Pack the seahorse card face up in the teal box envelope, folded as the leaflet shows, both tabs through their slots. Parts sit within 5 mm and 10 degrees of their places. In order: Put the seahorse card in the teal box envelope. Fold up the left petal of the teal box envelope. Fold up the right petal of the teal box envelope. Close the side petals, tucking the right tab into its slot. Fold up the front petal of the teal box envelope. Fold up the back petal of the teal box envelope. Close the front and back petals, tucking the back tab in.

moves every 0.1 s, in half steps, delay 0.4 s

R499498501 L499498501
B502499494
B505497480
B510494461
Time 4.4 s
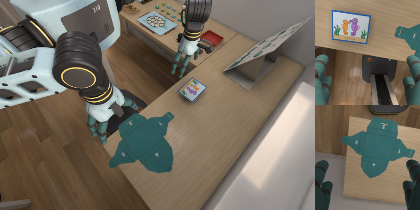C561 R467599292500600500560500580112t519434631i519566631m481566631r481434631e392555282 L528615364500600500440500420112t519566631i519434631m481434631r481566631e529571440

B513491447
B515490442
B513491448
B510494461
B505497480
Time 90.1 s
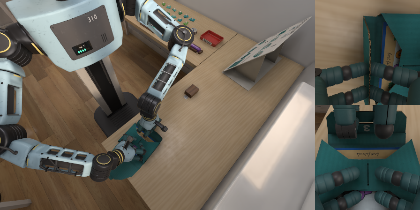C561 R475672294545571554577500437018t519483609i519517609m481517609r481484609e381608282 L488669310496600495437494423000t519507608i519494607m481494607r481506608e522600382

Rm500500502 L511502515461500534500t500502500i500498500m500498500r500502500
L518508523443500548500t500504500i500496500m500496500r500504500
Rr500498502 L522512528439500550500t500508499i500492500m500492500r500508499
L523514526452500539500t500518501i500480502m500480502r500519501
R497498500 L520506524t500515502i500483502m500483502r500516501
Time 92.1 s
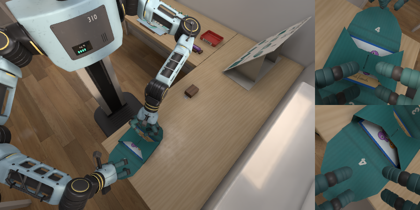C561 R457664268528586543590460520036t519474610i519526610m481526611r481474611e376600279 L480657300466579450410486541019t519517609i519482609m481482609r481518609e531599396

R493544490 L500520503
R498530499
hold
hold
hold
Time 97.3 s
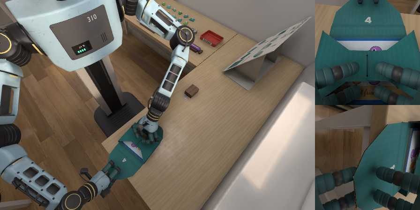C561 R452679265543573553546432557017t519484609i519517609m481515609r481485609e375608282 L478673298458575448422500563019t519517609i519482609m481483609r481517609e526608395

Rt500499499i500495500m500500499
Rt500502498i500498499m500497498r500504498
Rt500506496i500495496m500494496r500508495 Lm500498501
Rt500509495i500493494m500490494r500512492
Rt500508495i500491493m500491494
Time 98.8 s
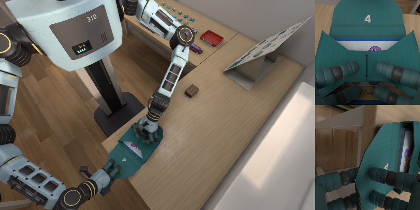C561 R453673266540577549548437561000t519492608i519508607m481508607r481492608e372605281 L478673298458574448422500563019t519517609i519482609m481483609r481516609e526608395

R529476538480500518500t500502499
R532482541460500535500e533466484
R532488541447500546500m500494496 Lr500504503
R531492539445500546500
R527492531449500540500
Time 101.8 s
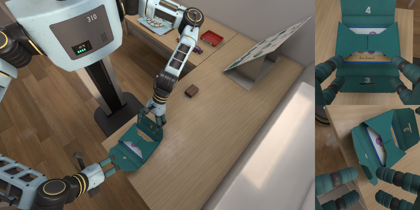C561 R453650266535584542584452526019t519482608i519517608m481517608r481482608e366594279 L490654313466584457422501562070t519543630i519456631m481455630r481545630e536594407

R495514497524564532500t500500501i500501501m500501501r500499501
R510524514513536519500
R513522519 L500500503
hold
R503504507500502500500
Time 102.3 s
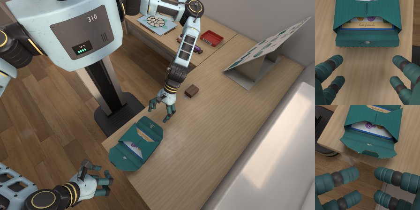C561 R448650260533585541587490451017t519482608i519516608m481516608r481484608e366591278 L501659327467585459422500563073t519545631i519456631m481455631r481545631e537594421

hold
hold
hold
R503530507 L493530493e497510483
R506562512 L488558486e493520468
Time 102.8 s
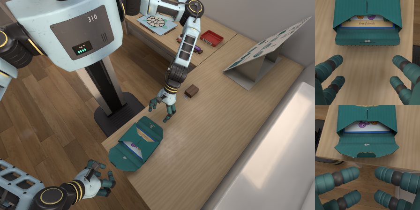C561 R450654262532586540578500438017t519483609i519517609m481517609r481483609e367592278 L501660327467586460422500563073t519545631i519456631m481455631r481545631e537594421

R514576522 L484562484
R522570528 L484542484
R526554536497500500500 L487518488501498498500
R530542541496500502500 L485502487502498497500
R537526548494500505500 L477488476505500496500
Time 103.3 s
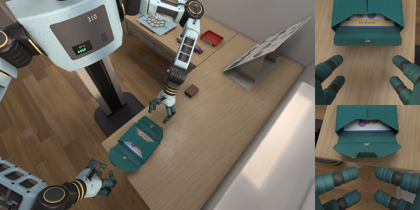C561 R450657262532586540578500437017t519483609i519517609m481517609r481483609e368594278 L500663326467586460422500563073t519545631i519456631m481455631r481545631e537595419

R543510553491500506500e528500495 L468478465506500495500
R543498553e526494494 L466474458506500495500
R536492546 L466478461
R528494537 L470486466
R519498528 L471496469
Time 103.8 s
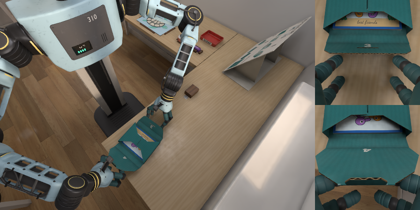C561 R455669269531587539578501438017t519483609i519517609m481517609r481483609e372599279 L497668322469586461422500563073t519545631i519456631m481455631r481545631e536597414

R514500522 L473502473
R512502518 L476506475
R512502518i500501500 L481512482
R511504515 L485518487t500499500
R511504515 L490518490
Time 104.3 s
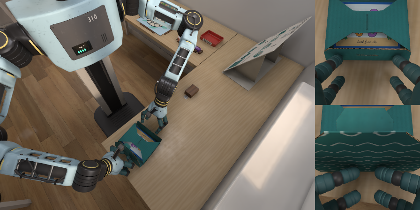C561 R462669278529588536578500438017t519483609i519517609m481517609r481483609e376598278 L491665314471588464422500563073t519545631i519456631m481455631r481545631e534597403

R511504515i500501501 L493516495
R508506513 L497512498
R507506510 Li500501499
hold
R502502504
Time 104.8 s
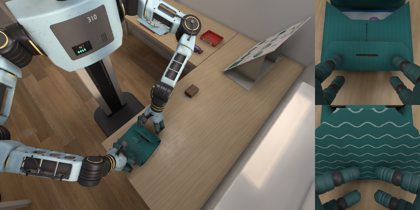C561 R465670281529588537578500438018t519483609i519517609m481517609r481483609e377599279 L487667310470588464422500563073t519544631i519455631m481455631r481545631e532599398

hold
Li500499500
Li500499501
hold
R502502504
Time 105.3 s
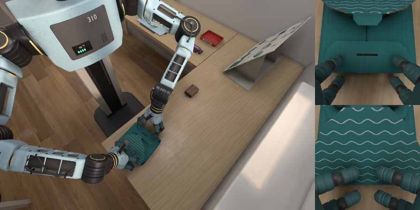C561 R466671282529588537578500438018t519483609i519517609m481517609r481483609e378599279 L487669309470588463422500563072t519544631i519456630m481455631r481545631e531600398

R504506508
R506510509
R507510510i500500501
R506508509
R506504509 L498500499
R506502509t500499501 L497500498
R506502509 L495500497
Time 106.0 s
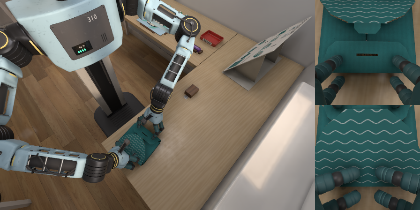C561 R466671283529588537578500438018t519483609i519517609m481517609r481483609e379600279 L487669309470588463422500563073t519544631i519456631m481455631r481545631e531600398

R504502508i500501501 L495500497
R504502508
R503502507 L497500498t500501500
hold
hold
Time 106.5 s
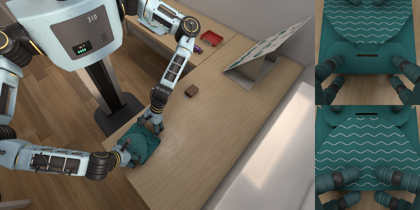C561 R468673285529588537578500438018t519483609i519517609m481517609r481483609e380601279 L487669309471588463422500563073t519544631i519455631m481455631r481545631e531600397

hold
Li500501499
hold
hold
Lt500499500
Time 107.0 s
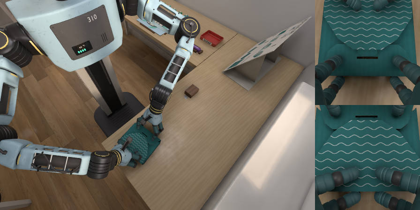C561 R468673285529588537578500438018t519483609i519517609m481517609r481483609e380601279 L486669308471588463422500563073t519545631i519455631m481455631r481545631e531600397

Li500499500
Li500499501
hold
Ri500502500 L497498500
L495498497
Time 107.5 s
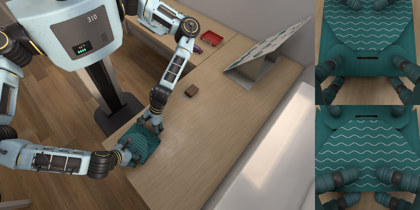C561 R468673285529588537578500438018t519483609i519517609m481517609r481483609e380601279 L486669308470588463422500563072t519545631i519456630m481455631r481545631e531600397

R500502503 L493498495
L493500495
R500504503i500500501 L495500497
L497500498
hold
hold
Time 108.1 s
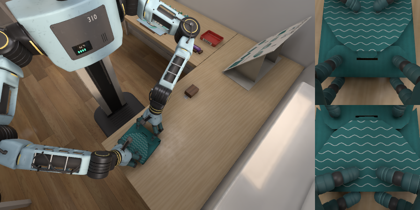C561 R468673285529588537578500438019t519483609i519518609m481517609r481483609e380601279 L486669308471588463422500563073t519544631i519455631m481455631r481545631e530600396

hold
Li500501499
hold
Rt500500501i500499500 Li500501500
R499502502t500501500 L497500498r500499501
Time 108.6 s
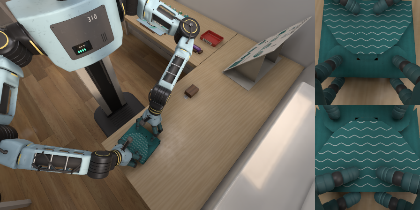C561 R469673285530588537578500438019t519483609i519518609m481517609r481483609e381601279 L485669307471588463422500563073t519544631i519455631m481455631r481545631e530600395

Rt500501500 L495500497i500499500
R500502503t500500501
Rt500499500i500499501 L495500497
R501502506
R501502506
R503502507 L497500498
R503504507i500501500m500501501 Lr500499500
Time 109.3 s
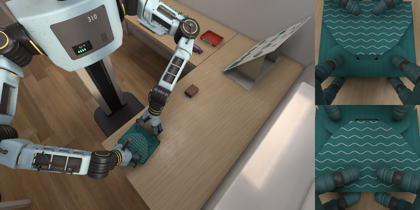C561 R469673285529588537578500438018t519483609i519517609m481517609r481483609e381601279 L485669307471588464422500563072t519544631i519456631m481455631r481545631e530600395

hold
R503502507r500500501
hold
R503502507t500500501 Lm500500501
Rm500501502 Lr500499500
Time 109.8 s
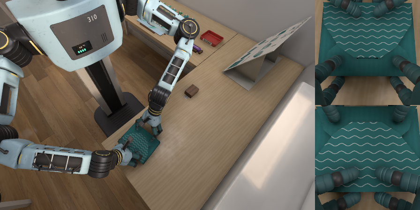C561 R469673286529588536578500438018t519482609i519516609m481517608r481483609e381601279 L485669306471588464422500563073t519544631i519455631m481456631r481545631e530600395

Rt500501501
hold
Rm500501502 L497498500
R497494500r500499501 L501492506
R490482490 L508484513
R477456476r500499501 L519462526m500501499r500499499
R467428464t500494500i500505500m500505500r500494500 L529440538t500506500i500494500m500494499r500506500
R463400459t500485506i500515507m500515506r500485507 L531414542t500518500i500482500m500482499r500518500
R465382460t500476517i500527521m500526520r500473521e465446490 L530398541t500518501i500480501m500479500r500521501
